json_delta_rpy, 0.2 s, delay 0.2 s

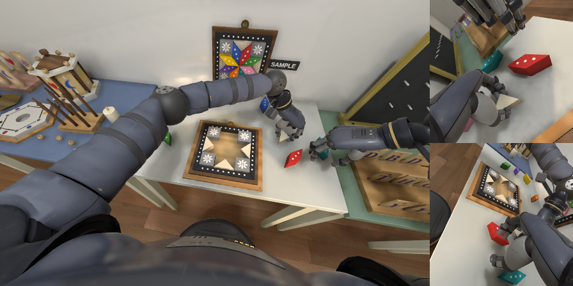R 375 -280 97, 0 0 -100, 32 95 0, 41, tips 15 19 124, 24 75 125, 6 74 126, -10 40 66, -21 39 59. L 507 -205 25, 0 0 -100, 22 98 0, 22, tips 15 -27 124, 24 -65 125, 6 -65 125, -10 -40 61, -21 -40 55. Base. Camera 121 10 491, 56 8 -83, 14 -99 0

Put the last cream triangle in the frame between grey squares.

{"left": {"position": {"x": 0.2, "y": 0.1, "z": 18.6}, "grip": 0.08, "ring": {"ring_x": 0.1, "ring_y": -0.9, "ring_z": -2.5}, "little": {"little_x": -0.3, "little_y": -0.8, "little_z": -1.1}}}
